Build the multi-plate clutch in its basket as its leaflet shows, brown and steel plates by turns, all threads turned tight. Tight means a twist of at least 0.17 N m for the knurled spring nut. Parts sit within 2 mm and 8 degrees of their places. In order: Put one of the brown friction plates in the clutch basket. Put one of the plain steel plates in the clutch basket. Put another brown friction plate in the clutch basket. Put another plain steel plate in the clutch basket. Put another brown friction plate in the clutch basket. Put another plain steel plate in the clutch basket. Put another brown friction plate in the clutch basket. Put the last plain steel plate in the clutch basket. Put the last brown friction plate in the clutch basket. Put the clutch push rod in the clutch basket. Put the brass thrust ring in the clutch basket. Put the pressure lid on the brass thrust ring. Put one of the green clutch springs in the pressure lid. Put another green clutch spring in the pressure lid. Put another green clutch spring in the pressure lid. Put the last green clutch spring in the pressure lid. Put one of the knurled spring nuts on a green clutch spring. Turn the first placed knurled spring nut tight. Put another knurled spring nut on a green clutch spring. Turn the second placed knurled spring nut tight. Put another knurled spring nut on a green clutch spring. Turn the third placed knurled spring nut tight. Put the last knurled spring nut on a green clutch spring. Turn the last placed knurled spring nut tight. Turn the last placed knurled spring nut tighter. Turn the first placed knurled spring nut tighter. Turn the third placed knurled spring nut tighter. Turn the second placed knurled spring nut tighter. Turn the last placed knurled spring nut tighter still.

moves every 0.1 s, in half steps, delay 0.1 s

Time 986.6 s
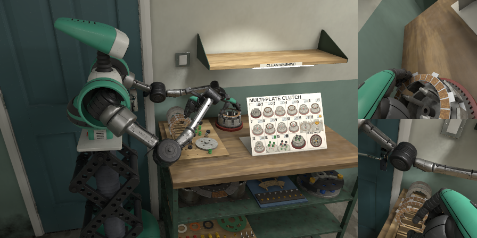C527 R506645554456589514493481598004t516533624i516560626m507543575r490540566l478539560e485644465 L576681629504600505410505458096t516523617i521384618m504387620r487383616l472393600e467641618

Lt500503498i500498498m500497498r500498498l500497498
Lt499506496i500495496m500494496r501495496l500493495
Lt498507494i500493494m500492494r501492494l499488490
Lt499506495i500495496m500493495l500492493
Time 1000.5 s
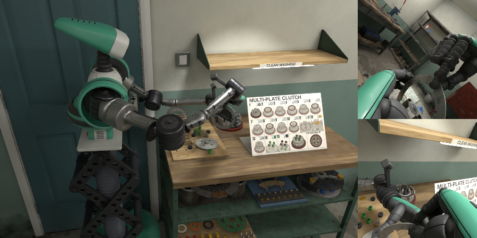C527 R551627538475588540558481579000t516540624i517552626m507545563r490543556l478542551e489611447 L548642536467506406406502534096t515521617i522387620m504386620r488390620l472393600e461651613

Ll500501501
Lt500498501m500501501r500501501
hold
hold
hold
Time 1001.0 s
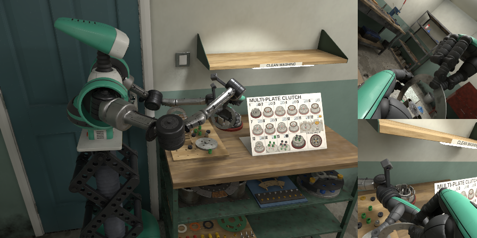C527 R551627538475588540558481579000t516540624i517552626m507545563r490543556l478542551e489611447 L548642536467506406406502534096t515520618i521387620m504388622r488392621l472395601e461651613

hold
Lt500496502i500507503m500501500
Lt500495502
Lt500494503i500508504m500502501r500502500l500501501
Li499509504m500502501
Lt501495502
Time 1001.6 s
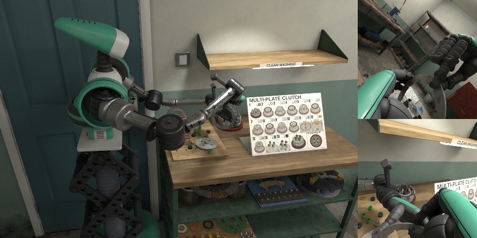C527 R551627538475588540558481579000t516540624i517552626m507545563r490543556l478542551e489611447 L548642536467506406406502534096t515518619i522386620m504389622r488393621l472395602e461651613

Li498509503r500503501
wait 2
Lt500496501
Rt501506498i500494498
Rt501500500i500499500
Rt500499500i500501500 Lt499497501i499509504
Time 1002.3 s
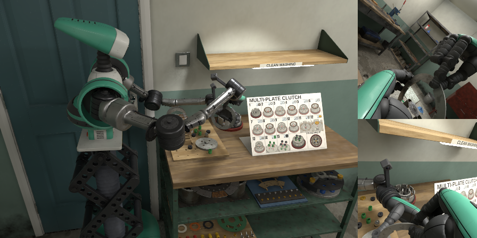C527 R551627538475588540558481579000t516540624i517552626m507545563r490543556l478542551e489611447 L548642536467506406406502533096t516518619i521386620m504390623r487394622l472396602e461651613

Rt500499500i500501500
Rt500498500i500502500
Rt501498500i500504500
Rt501495500i499511499m500499504r500500503l500499503
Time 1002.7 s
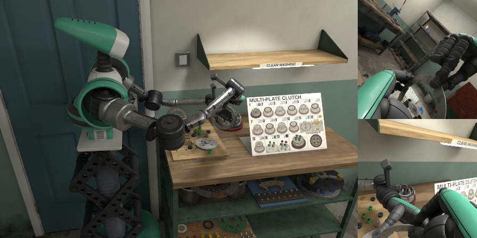C527 R551626538475588540558481579000t515536624i517552626m507545563r490543556l478542551e489611447 L548642536467506406406502534096t515519619i521386620m504390623r487394622l472396602e461651613

Rt500494500i498514498m500498507r500499504
Rt500494500i499508499m500498507r500497505l501498506
Rt500498500i499502500m500500505r500498505l500499503
Ri500498501m500501504r500500504 Lm500503501r501504501
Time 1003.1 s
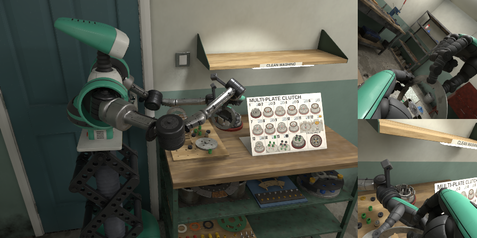C527 R551627538475588540558481579008t515530624i516563625m507543569r490541560l478540554e489611447 L548642536467506406406502534096t515519619i521386621m504390623r487394622l472396602e461651613

Rt500501500m500500502r500501503l500500502
Rm499500502r500500502
Rm499500502r500500502
Rr500499501l501500501
R500494500t500502500m500500501l501499502
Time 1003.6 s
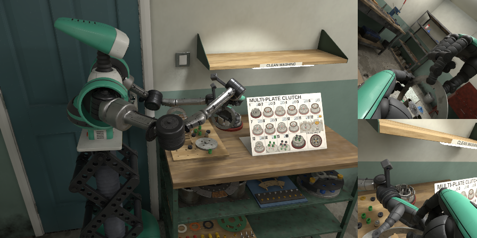C527 R551627538475588540558481579008t515530624i516561626m506543573r490541565l478540558e489611447 L548642536467506406406502534096t515519619i521387621m504390623r487394622l472396602e461651613

R500482500t500505499i500495499m500500499l501499501
R496466499t500509498i501491497m500500497r500500497l500500498
R493450496498498499500t501511497i502488496l501500497
R476452483498490499500t501509497i501492497m500500497r500500497 L502498507
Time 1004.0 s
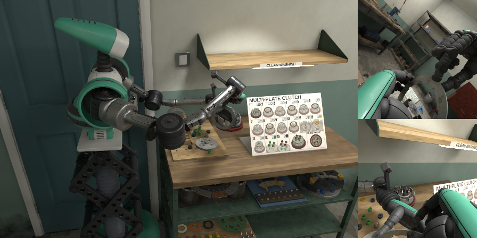C527 R551623538475588540558480579001t515534624i516556624m506544573r490540565l479539559e490610447 L549642536467506406406502534096t516519619i521387621m504390623r487394622l472396602e461651613

R449466465500482500500m500500497r500500497l501501498 L506498516t498496501i500507502
R426486446499474502500t499495502i498509503m500500503r500500503l500500503e468500452 L514500531
R412496434499470502500t499496502i499505502r500500503e460500443 L524500548
R407504439499466502500t500495502i499507502m500500502r500500502l500500502 L528506557504500499500
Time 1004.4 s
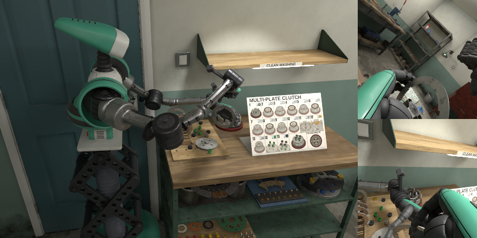C527 R544616533472589537551481584000t516539622i517551623m506544570r490540562l479540556e486608442 L549642539466505406406502534096t515519619i521388621m504390623r487394622l472396602e462650613

R409514454499466502500t500498501m500500501r500500501l500500501 L526514555513502497500
R420528488499468502500 L521530537529506493500
R436546530499470502500 L511550511545510488500
R449562563499470502500 L505566491558512485500
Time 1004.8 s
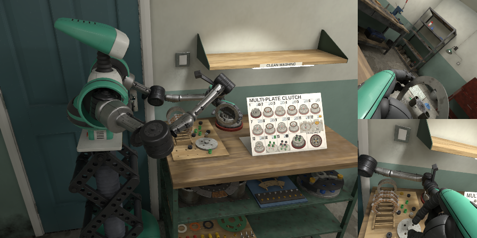C527 R523619522464589528528481594002t515534624i516559625m506544574r490540565l479539559e479610433 L555645550465516408406500535096t515519619i521388621m504390623r487394622l472396602e466644615

R456568583500472500500 L502574480567512483500
R458570590500474500500e536528551 L500576477569512482500
R460570593502476501500e536526558 L499576475569512482500
R462564583500478500500 L500572479567510483500
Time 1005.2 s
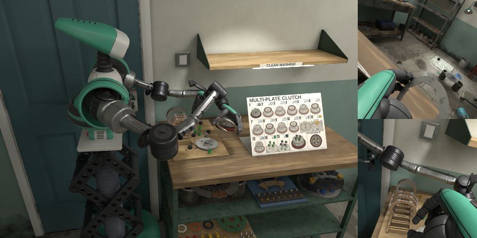C527 R513633538459589520508482598002t515534624i516559625m506544574r490540566l479539559e485616441 L556662548462558428410493542096t515519619i521388621m504390623r487394622l472396602e471637614

R466554569500482500500 L502566486564504485500
R476536547501488498500 L507546506560490487500e511472505
R489520526501494498500 L514518533551470489500
R495506509 L519494557540452490500
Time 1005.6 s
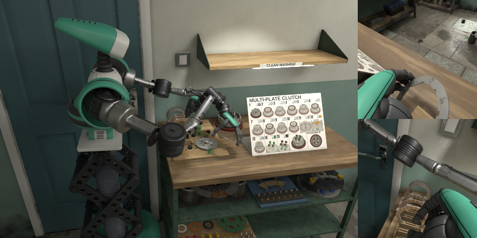C527 R507644552456589514495482598002t515534624i516559625m506544574r490540566l479539559e490621452 L557677547468587463409483538096t515519619i522388621m504390623r487394622l472396602e474632611

L524480569534442491500
R498498499502500501500 L527476574532438490500
R500498500 L529474576532436490500
L527474574532436490500t500497501i498506502
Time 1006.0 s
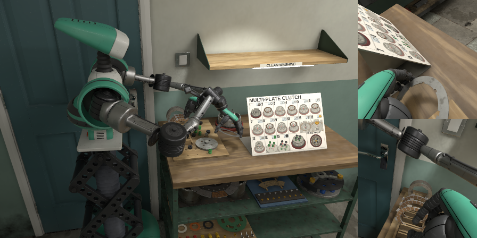C527 R506645554456589514494482598002t515534624i516559625m506544574r490540566l479539559e490622453 L562675561486597479401484496096t515519619i522388621m504390623r487394622l472396602e474626618

L529474575532436490500
L530474573532436490500
L528476572531438492500
L523480560527448493500
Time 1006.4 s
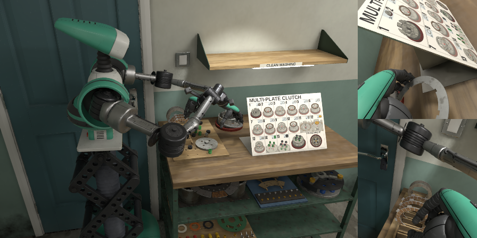C527 R506645554456589514494481598002t515534624i516559625m506544574r490540566l479539559e490622453 L569670577499600497414498450096t516519619i521388621m504390623r487394622l472396602e477621615

L517484542520462495500
L508492525513476499500
L501496511
Lt498496501i500506502r501503501
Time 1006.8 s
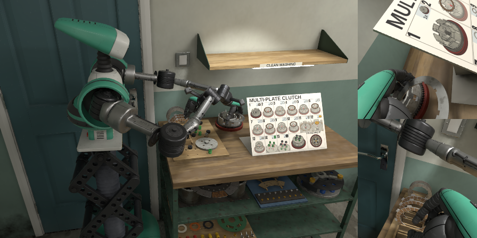C527 R506645554456589514494481598002t515534624i516559625m506544574r490540566l479539559e490622453 L573667588501599512432510427096t516519619i521388621m504390623r487395622l472396602e480618605

L498500499500500500500
hold
hold
hold
